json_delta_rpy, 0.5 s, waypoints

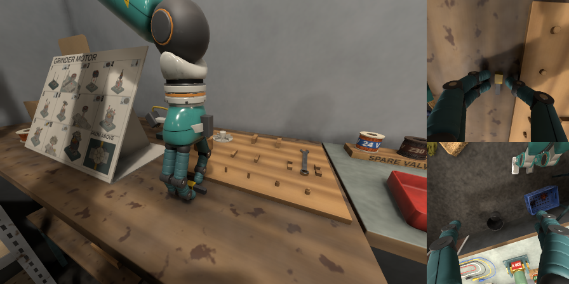R 304 -357 195, 0 0 -100, 0 100 0, 126, tips 0 -75 146, 12 74 147, -12 74 147. L 312 256 17, 1 0 -100, 95 30 1, 24, tips 0 21 145, 12 -20 146, -12 -20 146. Base. Head 44 23. Camera 174 65 198, 66 65 -38, 70 -71 0

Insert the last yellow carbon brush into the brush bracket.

{"right": {"position": {"x": 0.0, "y": 0.0, "z": -0.1}}, "left": {"position": {"x": 0.7, "y": 0.0, "z": 0.1}, "grip": 0.07, "thumb": {"thumb_x": 0.0, "thumb_y": -8.6, "thumb_z": 0.0}, "index": {"index_x": 0.0, "index_y": 8.2, "index_z": 0.1}, "middle": {"middle_x": 0.0, "middle_y": 8.2, "middle_z": 0.1}}, "base": {"forward": 0.0, "left": 0.1, "turn_left": 0.0}}
